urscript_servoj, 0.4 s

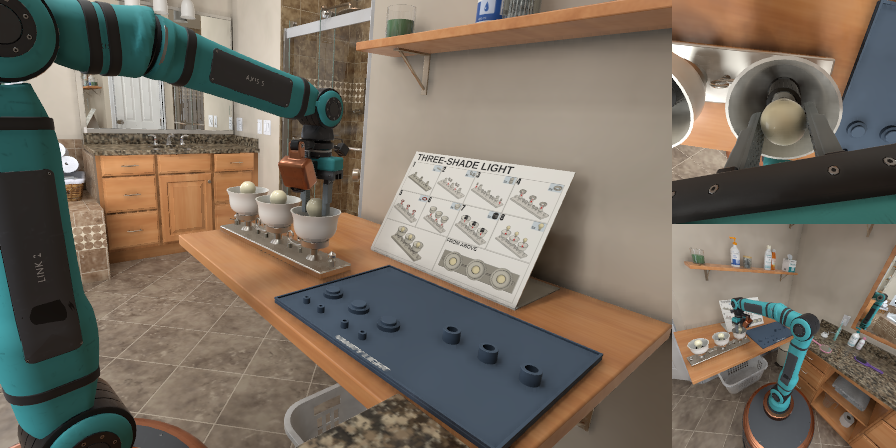R joints -31 -8 109 0 78 165, 501 267 942, 0 0 -100, 73 -69 0, 43. Base. Camera 299 -630 1156, 26 93 -26, 96 -26 5
servoj([-0.5443, -0.1314, 1.9087, 0.0008, 1.3626, 2.8736])
rq_move(156)
set_base([0.000, 0.000, 0.0000])

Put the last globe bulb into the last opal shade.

servoj([-0.5436, -0.1302, 1.9118, -0.0002, 1.3613, 2.2556])
rq_move(121)
set_base([0.000, 0.000, 0.0001])
